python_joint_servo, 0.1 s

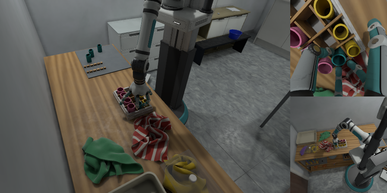R joints -25 65 86 0 28 -48, 573 243 79, 0 0 -100, 28 96 0, 45, tips 0 -31 146, 98 -32 141, 18 25 146, -18 24 146, -96 -31 141. Torso joints 867. Base. Camera 1054 738 769, -54 -50 -68, -71 70 5
arm.servo_j([-0.441, 1.133, 1.509, -0.001, 0.494, -0.846])
arm.gripper.move(0.045)
arm.move_thumb(0.000, -0.031, 0.146)
arm.move_index(0.098, -0.032, 0.141)
arm.move_middle(0.018, 0.025, 0.146)
arm.move_ring(-0.018, 0.024, 0.146)
arm.move_little(-0.096, -0.031, 0.141)
torso.move(0.867)
base.move(0.000, 0.000, 0.000)

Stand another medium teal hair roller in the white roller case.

arm.servo_j([-0.421, 1.073, 1.565, -0.001, 0.498, -0.866])
arm.gripper.move(0.048)
arm.move_thumb(0.000, -0.032, 0.146)
arm.move_index(0.111, -0.036, 0.131)
arm.move_middle(0.019, 0.026, 0.146)
arm.move_ring(-0.018, 0.026, 0.146)
arm.move_little(-0.110, -0.036, 0.131)
